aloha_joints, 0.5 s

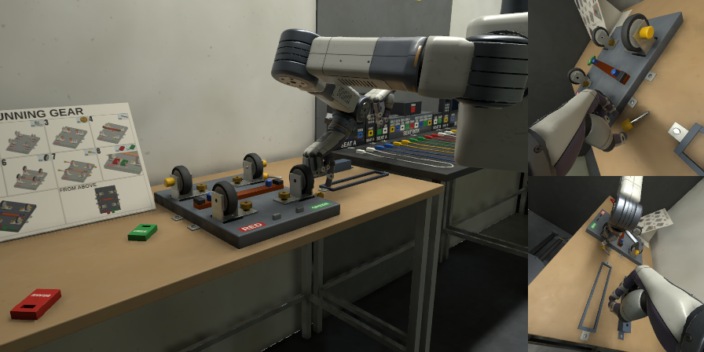R joints 126 88 -121 124 112 -61 -31, 404 -294 990, 0 0 -100, 46 89 0, 0, tips 14 37 123, 18 49 125, 6 44 69, -10 41 61, -22 40 55. L joints 96 0 -111 96 80 -104 145, 461 1 869, -12 9 -99, -60 -80 0, 20, tips 15 -22 125, 15 -71 126, 6 -43 74, -10 -40 66, -21 -39 59. Torso joints 653. Base. Camera 3 945 1164, 54 -80 -25, -83 -55 -2
[1.671, 0.004, -1.943, 1.668, 1.404, -1.810, 2.525, 0.21, 0.015, -0.022, 0.125, 0.015, -0.071, 0.126, 0.006, -0.043, 0.074, -0.010, -0.040, 0.066, -0.021, -0.039, 0.059, 2.201, 1.543, -2.106, 2.170, 1.953, -1.065, -0.537, 0.00, 0.014, 0.037, 0.123, 0.018, 0.049, 0.125, 0.006, 0.044, 0.069, -0.010, 0.041, 0.061, -0.022, 0.040, 0.055, 0.653, 0.000, 0.000, 0.000]

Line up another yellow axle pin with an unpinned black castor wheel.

[1.639, -0.003, -1.965, 1.652, 1.376, -1.791, 2.531, 0.21, 0.015, -0.022, 0.125, 0.015, -0.071, 0.126, 0.006, -0.043, 0.075, -0.010, -0.040, 0.066, -0.021, -0.039, 0.059, 2.201, 1.543, -2.106, 2.169, 1.953, -1.065, -0.537, 0.00, 0.014, 0.041, 0.122, 0.018, 0.051, 0.125, 0.006, 0.044, 0.069, -0.010, 0.041, 0.061, -0.021, 0.040, 0.056, 0.653, 0.000, 0.000, 0.000]
